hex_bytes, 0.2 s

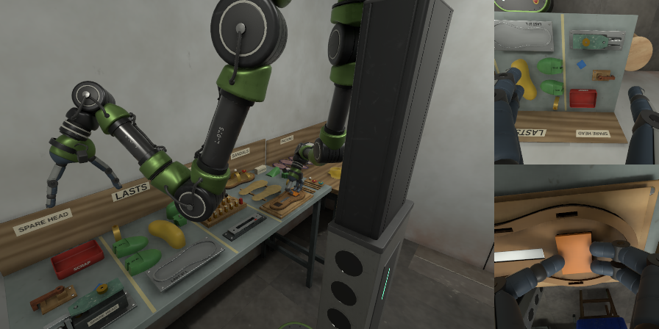R 242 650 1180, 0 100 0, 70 0 72, 27, tips 0 -22 128, 12 22 131, -12 22 131. L -422 293 561, 0 100 0, -75 0 -66, 126, tips 0 75 145, 12 -74 147, -12 -74 147. Base. Camera 1504, -1 37 93, 100 2 0

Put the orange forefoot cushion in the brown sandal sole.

7FB8087FD800800800E77800800800800800800800800800800800800800800800000800800800800800800800800800800800800
